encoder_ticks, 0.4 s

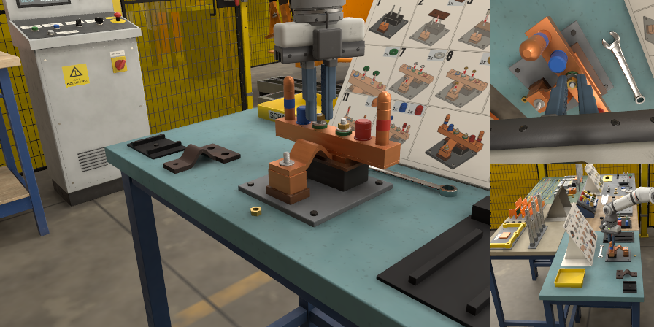R joints 29 41 78 0 60 78, 614 -311 952, 0 -1 -100, 96 -29 0, 12. Torso joints 480. Base. Camera 253 -817 1120, 40 84 -36, 89 -45 -6
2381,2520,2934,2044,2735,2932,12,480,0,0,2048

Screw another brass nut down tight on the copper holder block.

2381,2522,2934,2044,2734,3547,0,480,0,0,2048
